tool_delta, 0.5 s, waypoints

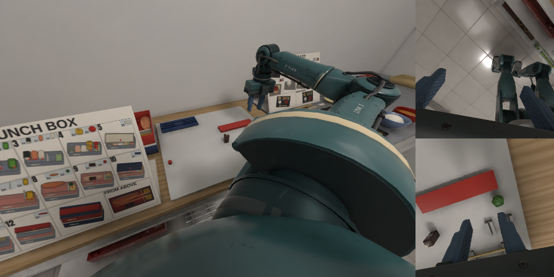R 210 315 559, 0 100 1, 96 -1 27, 38. L -393 219 -202, 0 100 0, 60 0 80, 110. Base. Head -53 42. Camera 442, 0 67 74, 100 0 0

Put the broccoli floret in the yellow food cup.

R495533561501500502500 L500500500 B500500500
